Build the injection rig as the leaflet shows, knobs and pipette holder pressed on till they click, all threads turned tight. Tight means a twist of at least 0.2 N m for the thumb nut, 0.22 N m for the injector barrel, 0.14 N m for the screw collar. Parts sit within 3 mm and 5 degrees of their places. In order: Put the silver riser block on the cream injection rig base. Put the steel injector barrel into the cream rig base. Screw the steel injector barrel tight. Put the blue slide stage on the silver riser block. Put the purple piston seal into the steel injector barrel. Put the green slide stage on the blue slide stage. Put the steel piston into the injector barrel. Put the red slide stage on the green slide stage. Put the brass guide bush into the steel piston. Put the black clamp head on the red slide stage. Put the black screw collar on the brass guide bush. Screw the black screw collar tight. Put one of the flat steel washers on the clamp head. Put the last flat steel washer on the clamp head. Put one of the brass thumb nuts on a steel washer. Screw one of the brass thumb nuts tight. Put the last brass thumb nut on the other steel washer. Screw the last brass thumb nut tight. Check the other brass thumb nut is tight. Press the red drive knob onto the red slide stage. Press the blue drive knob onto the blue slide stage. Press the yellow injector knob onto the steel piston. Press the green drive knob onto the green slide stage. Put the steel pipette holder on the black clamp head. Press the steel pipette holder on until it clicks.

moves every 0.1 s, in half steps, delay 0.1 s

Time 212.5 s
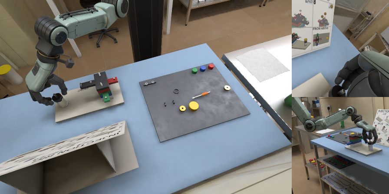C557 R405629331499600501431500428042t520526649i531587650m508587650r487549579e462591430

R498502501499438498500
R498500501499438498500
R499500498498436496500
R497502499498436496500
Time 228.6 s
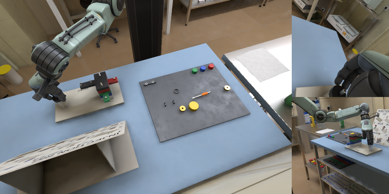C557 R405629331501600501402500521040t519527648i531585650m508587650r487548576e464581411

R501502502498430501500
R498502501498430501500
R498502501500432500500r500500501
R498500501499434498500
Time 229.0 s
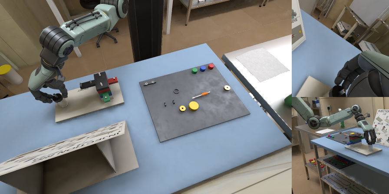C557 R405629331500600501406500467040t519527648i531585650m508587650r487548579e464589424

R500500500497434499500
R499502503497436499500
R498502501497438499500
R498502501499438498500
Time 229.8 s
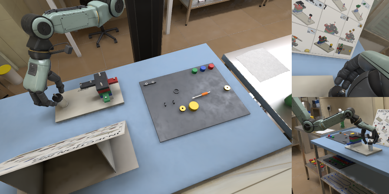C557 R404629331499600500477500403040t519527648i531585650m508587650r487548580e455589430

R498500501501434497500
R497498499501432497500
R497500499500430496500
R499500498500432496500
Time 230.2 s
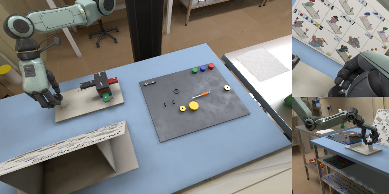C557 R404630331499600500528500404040t519527648i531585650m508587650r487548580e445581423

R500498500501440497500
R500498500502446499500
R500498500502448499500
R500498500499460498500
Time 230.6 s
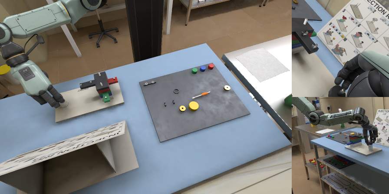C557 R404630331499600500568501427040t519527648i531585650m508587650r487548580e435569414

R500498500499482498500
hold
hold
hold
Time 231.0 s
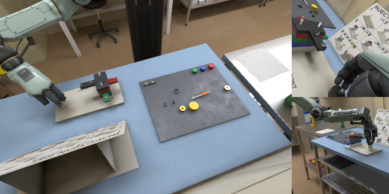C557 R404629331500600500577500437040t519527648i531585650m508587650r487548580e433566411

hold
Rt500500501i499499501m500498500
Rt500504501i499496501m500495500
Ri500495500m500495500
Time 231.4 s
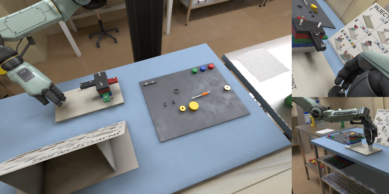C557 R404629331500600500577500436038t519527649i531584651m508585650r487548580e433566411

Rt500506500i500493500m500495500
Rt500501500i500493500m500495500
Rt501503499i500498499m500499499
Rt501509498i499496499m500497499r500500499
Rt502517496i499494498m500495498r500500496
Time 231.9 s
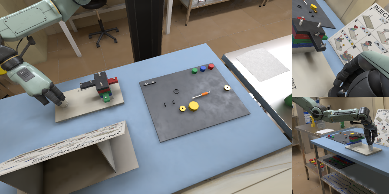C557 R404630331500600500577500436032t519529649i531580650m508581650r487548580e433566411

R500500500500502500500t502521495i499491497m499492497
R500500500500522500500r500500496
R500500500500544500500i499490497m499492497r500500497
R501500502500552500500r500500497
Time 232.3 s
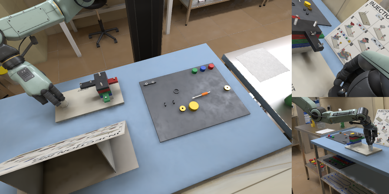C557 R404630331500600500565500424029t519532649i531580650m508580649r487548574e437572416

R500500500500558500500r500500497
R502500499501564502500r500501497
R502500499501568502500
R502500499500570500500r500501497
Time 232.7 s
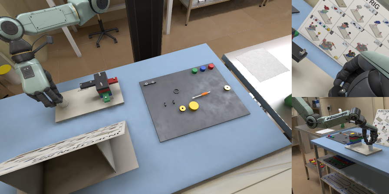C557 R404630331500600501522501402029t519532649i532579650m507580649r487549571e447583425

R502500499498568501500
R502500499499566503500
R502500499501564502500r500502498
R502500499500564500500
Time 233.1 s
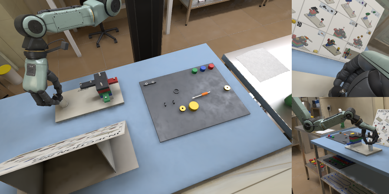C557 R404630331500600500470500404029t518532649i532579650m507580649r487550568e457590431

R502500499500562500500
R502500499501562502500
R502500499503562501500
R502500499503562501500
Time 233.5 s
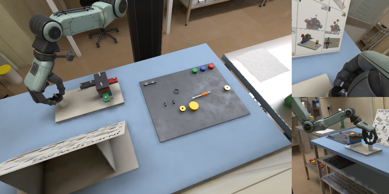C557 R405629331500600500429500430028t518532649i532579650m507580649r487552567e462591430

R502500499503564501500
R502500499503566501500
R502500499503566501500
R502500499502568499500
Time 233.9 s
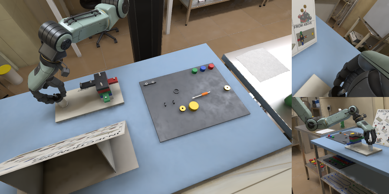C557 R405630331500600499404500473028t518532649i532579650m507580649r487552567e465588422

R502502499502572499500
R501500497503572501500
R501500497503570501500
R502500499502566499500
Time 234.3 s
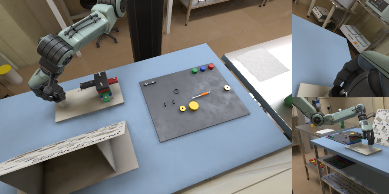C557 R405630331499600499404500527028t517532649i532579650m507580649r487552567e463578409

R502500499504562498500t505518495i498490497
R502500499504548498500
R502500499501536497500
R502500499501532497500
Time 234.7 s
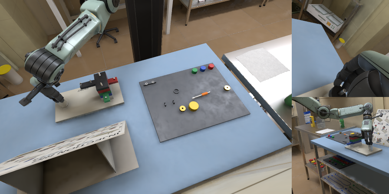C557 R405630331499600499421500561028t518532648i531579650m507580649r487552567e460567397

R502500499502530499500
R501500497502530499500
R501500497501530497500
R502500499501520497500
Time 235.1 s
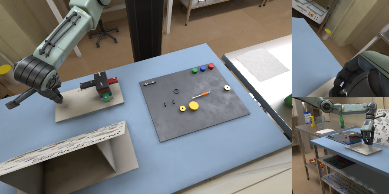C557 R404630331499600499437500578028t518533648i531580650m507580649r487552567e456554389

hold
hold
R502500499501498497500t504516497i498490498m501492498
R502500499501496497500t502507499i499496499m500496499
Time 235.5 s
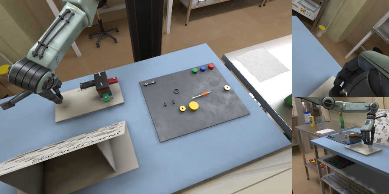C557 R405630331499600500440500580028t519532648i531580650m508580649r487552567e455552388

Rt499500500i500500499m499500500
R502500499502496499500t500499500i500500499m499500500
R502500499502494499500i500501500m500501500
R500500500500490500500t500499499
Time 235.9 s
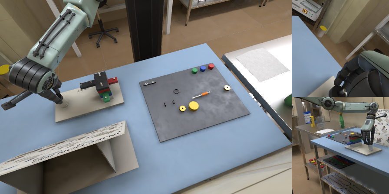C557 R405630331500600500437499578032t518531649i531582650m507582650r487552567e456553388

R500502500499478498500t500498499i500501500m500502499
R501502502499466498500t500496500i500504500m500505500
R501500502500460500500m500505500
R503502501500460500500r500499501
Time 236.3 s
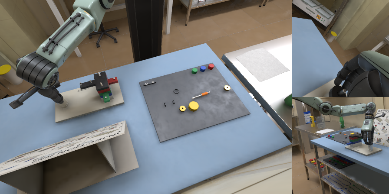C557 R405629331500600500421500561039t518528648i531585650m507586650r487552567e459566396

R502502499500460500500m501500500r500498506
R501502502501452502500t501499500
R501500502501440502500i499500500r500499506
R501500502498434501500r500499506
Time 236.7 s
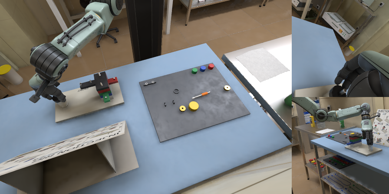C557 R405630331500600501404500527041t519526649i531586650m508586650r487550573e463577408

R499500503497432499500r500499506
R499502503500430500500
R499502503500430500500
R500502500497430499500r500500501
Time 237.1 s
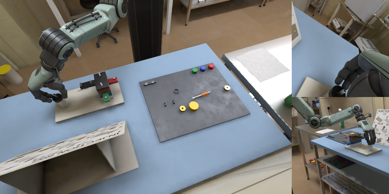C557 R405630331500600501404500474041t519526649i530586650m508586650r487549579e465587421

R498500501497434499500
R499500503498436501500
R500502500497436499500
R500500500499436498500
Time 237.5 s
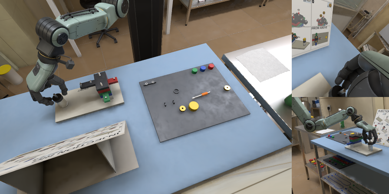C557 R405630331499600500429500430041t519526649i530586650m508586650r487549580e463591430

R498500501499438498500
R498502501499438498500
R497502499499438498500
R497500499499436498500
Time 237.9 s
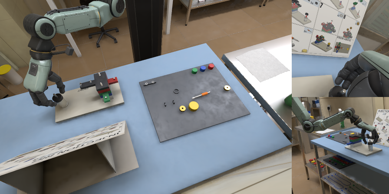C557 R405630331499600500471500404041t519526649i530586650m508586650r487549580e457590431

R498500501498436496500
R498500501500434496500
R497500499501430497500
R497500499501430497500
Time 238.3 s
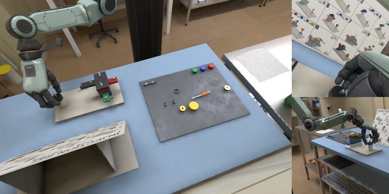C557 R404630331499600500522500402041t519526649i530586650m508586650r487549580e447584425

R500500500501434497500
R500498500501440497500
R500498500499446498500
R500498500499448498500
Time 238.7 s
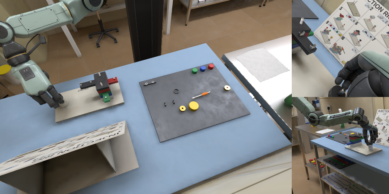C557 R404630331499600499564500423041t519526649i530586650m508586650r487549580e437572416

R500498500502460499500
R500498500502482499500
hold
R500498500500500500500
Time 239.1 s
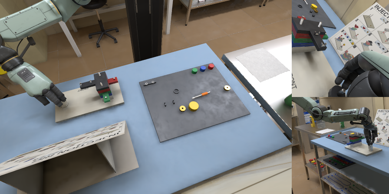C557 R404630331500600500577500437041t519526649i530586650m508586650r487549580e433566411

hold
hold
Rt500503500i500497500m500497500
Rt500505500i500495500m500496500
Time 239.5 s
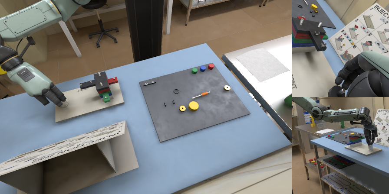C557 R404630331500600500577500437040t519527649i530586650m508586650r487549580e433565411

Rm500495500
Rt500501500i500495500m500496500
Rt500499500i500495500m500496500
Ri501500500m500495500
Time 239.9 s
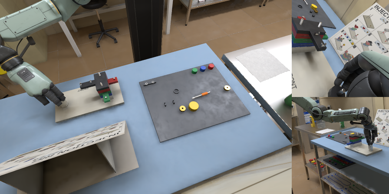C557 R404630331500600500577500437033t519529649i531581650m508581650r487549580e433565411

Rt501507499i500498499m500498499r500500499
Rt502515497i499495498m500497498r500500496
Rm500497498
Ri499494499r500500496
R500500500500512500500i499493499m500495499r500500497
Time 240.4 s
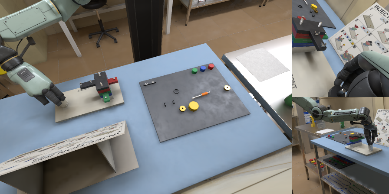C557 R404630331500600500577500437030t519531648i531581650m508580649r487549576e433565411

R500500500500534500500r500500497
R501500502500550500500t501514497i499492498m500494498r500500497
R501500502500554500500t501517496i499491498m500493498r500501497
R503500501500560500500r500501497
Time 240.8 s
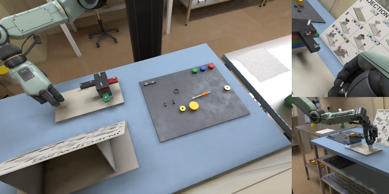C557 R404630331500600500557500418030t519531648i531580650m508580650r487549572e440576419

R503502501501568502500t503517496m500492497r500501497
R503502501501572502500r500501497
R503500501500570500500
R503502501500566500500
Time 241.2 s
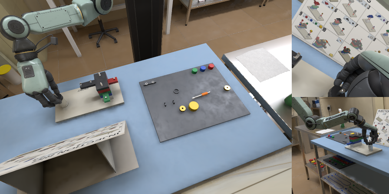C557 R404630331500600500508500400030t518531648i531580650m508580649r487550568e451586428

R504502500501566502500r499501499
R504500500501564502500
R504502498501562502500
R504502498501562502500
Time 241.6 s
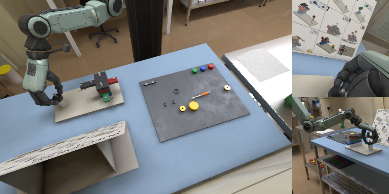C557 R404630331500600500459500409030t518531648i531580650m508580649r486551567e459591431

R504502498501562502500
R504502498502562499500
R504502498502564499500
R504502498503564501500
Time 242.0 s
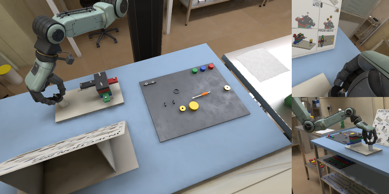C557 R404630331501600499421500439029t518531648i531580650m508580649r486551567e464590428

R503500497503566501500
R503502497503568501500
R503502497502570499500
R503502497502574499500
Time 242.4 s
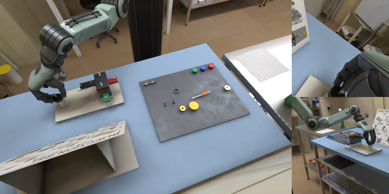C557 R404630331500600499401500486029t518531648i531580650m508580649r486551567e465585418

R503502497502572499500t505517496
R502500495504566498500
R502500495504566498500
R501500497502556499500
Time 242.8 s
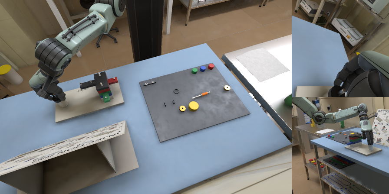C557 R405630331500600499408500539030t519531648i531580650m508580649r486551567e462573403

R500500496502540499500
R500500496502532499500
R500502496501530497500
R500502496501530497500
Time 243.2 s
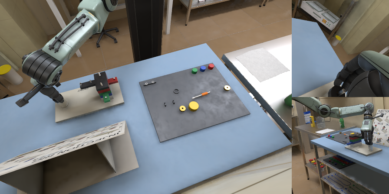C557 R405630331499600500425500566030t519531649i531580650m508580649r486551567e458562394

R500500496500528500500
R500500496500526500500
R501500497501516497500
hold
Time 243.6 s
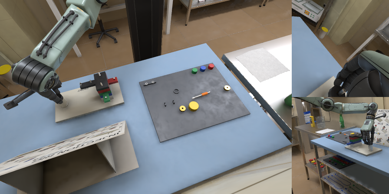C557 R405630331499600500440499580030t519531648i531580650m508580649r486551567e455551387

hold
R501500497499498498500t502512497i499493498m499495498
R501500497500496500500t501503500i500498500m500498500
R499502498500496500500t500499500i500501500m500501500
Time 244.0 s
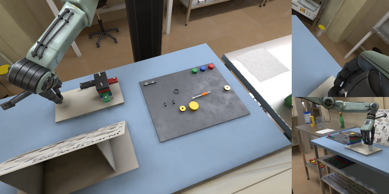C557 R405630331500600500440500580030t519531648i531581650m508580649r486551567e455552388

R499502498499496498500
R501500497499494498500t500499500m500501500
R499500498500490500500t500499500i500501500m500501500
R499502498500478500500t500497500i500503500m500503500
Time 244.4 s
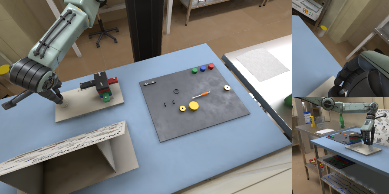C557 R405630331500600500437500577034t519530649i531583650m508582650r486551567e456556390

R502502499500466500500t500496500i500504500m501504500
R503500501500462500500m501504500
R503500501500460500500m500501500r500499502
R501502502500460500500r500499506
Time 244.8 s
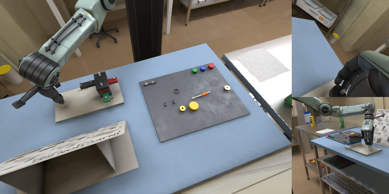C557 R405630331500600500419500559041t519526649i531586650m509586650r486551567e460568399

R501502502500454500500r501497508
R500500500500442500500r501498508
R501500502498434501500r501499506
R499500503498432501500r500500504
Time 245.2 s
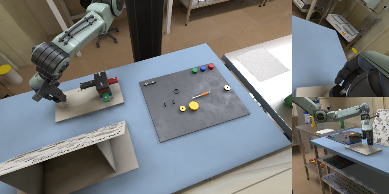C557 R405630331501600501402501522041t519526649i531587650m508586650r487548576e464580411

R499502503498430501500m500501500
R498502501498430501500
R500502500500430500500r500500501
R500500500500434500500
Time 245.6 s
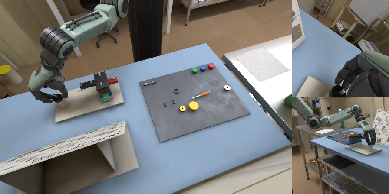C557 R405630331500600501405500468042t519526649i531587650m508587650r487548579e464588424

R501500502497436499500
R499502503497436499500
R498500501497436499500
R498502501499438498500
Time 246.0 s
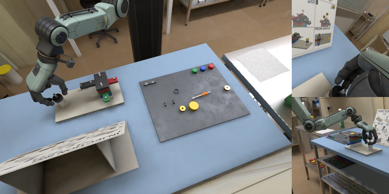C557 R405630331499600500433500426042t519526649i531587650m508587650r487548580e462591431

R497502499499438498500
R497500499499436498500
R498500501499436498500
R498500501498436496500
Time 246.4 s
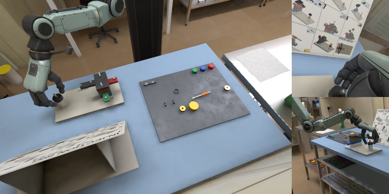C557 R404630331498600500476500403042t519526649i531587650m508587650r487548580e455589430

R500500500500434496500
R499500498501432497500
R499500498501430497500
R499500498501432497500
